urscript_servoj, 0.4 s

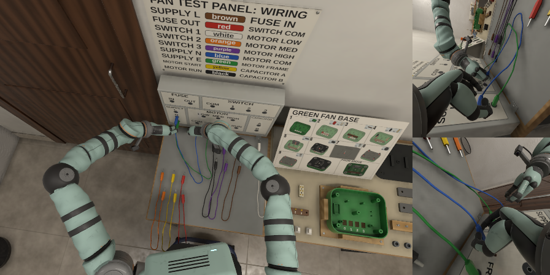R joints 103 20 -96 52 131 -36 -52, 658 95 53, 43 2 -90, -5 100 0, 1, tips 16 29 90, 15 48 93, 6 38 52. L joints 116 67 -128 88 14 29 31, 634 205 104, 54 -14 -83, 0 99 -17, 10, tips 14 -23 91, 14 -56 92, 5 -36 62. Torso joints 176. Base. Camera 223 -11 1146, 35 5 -93, 14 -99 0
servoj([1.7997, 0.3529, -1.6728, 0.9127, 2.2810, -0.6248, -0.9118]) # right
rq_move(252) # right
set_thumb([0.016, 0.029, 0.090]) # right
set_index([0.015, 0.048, 0.093]) # right
set_middle([0.006, 0.038, 0.052]) # right
servoj([2.0228, 1.1663, -2.2337, 1.5365, 0.2506, 0.5083, 0.5357]) # left
rq_move(223) # left
set_thumb([0.014, -0.023, 0.091]) # left
set_index([0.014, -0.056, 0.092]) # left
set_middle([0.005, -0.036, 0.062]) # left
set_torso([0.176])
set_base([0.000, 0.000, 0.0000])

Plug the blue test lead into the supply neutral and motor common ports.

servoj([1.7894, 0.3190, -1.6568, 0.8613, 2.2880, -0.6428, -0.9270]) # right
rq_move(255) # right
set_thumb([0.017, 0.039, 0.086]) # right
set_index([0.017, 0.037, 0.087]) # right
rq_move(222) # left
set_thumb([0.014, -0.023, 0.090]) # left
set_index([0.014, -0.055, 0.091]) # left
set_middle([0.006, -0.037, 0.063]) # left
set_base([0.000, 0.000, -0.0002])
